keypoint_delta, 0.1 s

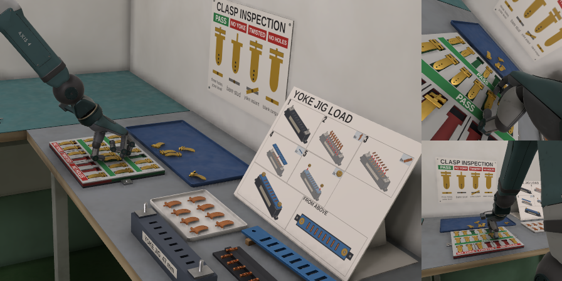R -224 657 1549, 3 100 -6, 89 0 46, 26, tips 17 19 106, 16 75 108, 6 45 65. Base. Camera 672, 2 35 94, 100 -6 0

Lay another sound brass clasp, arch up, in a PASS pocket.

R500503500504500502496500498t499502499i501497499m500500500
